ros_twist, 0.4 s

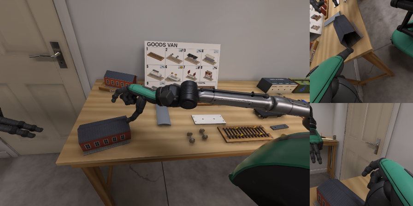R 461 -124 140, 20 62 -76, 86 25 44, 47, tips 15 4 123, 14 89 124, 6 43 74, -10 40 66, -21 39 59. L 535 226 93, 2 16 -99, 18 97 16, 96, tips 17 30 115, 27 -144 97, 5 -156 99, -8 -30 78, -19 -32 73. Base. Camera 139 -45 434, 65 -42 -63, -50 -87 7

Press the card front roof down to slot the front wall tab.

right_twist: {linear: {x: 0.008, y: -0.017, z: 0.019}, angular: {x: 0.01, y: 0.08, z: 0.01}}
right_gripper: {position: 0.047}
right_thumb: {thumb_x: 0.000, thumb_y: 0.000, thumb_z: 0.000}
right_index: {index_x: 0.000, index_y: 0.000, index_z: 0.000}
right_middle: {middle_x: 0.000, middle_y: 0.000, middle_z: 0.000}
right_ring: {ring_x: 0.000, ring_y: 0.000, ring_z: 0.000}
right_little: {little_x: 0.000, little_y: 0.000, little_z: 0.000}
left_twist: {linear: {x: 0.003, y: 0.007, z: 0.015}, angular: {x: 0.00, y: 0.00, z: 0.00}}
left_gripper: {position: 0.096}
left_thumb: {thumb_x: 0.000, thumb_y: 0.000, thumb_z: 0.000}
left_index: {index_x: 0.000, index_y: 0.000, index_z: 0.000}
left_middle: {middle_x: 0.000, middle_y: 0.005, middle_z: 0.005}
left_ring: {ring_x: 0.000, ring_y: 0.000, ring_z: 0.000}
left_little: {little_x: 0.000, little_y: 0.000, little_z: 0.000}
cmd_vel: {linear: {x: 0.000, y: 0.000}, angular: {z: 0.000}}
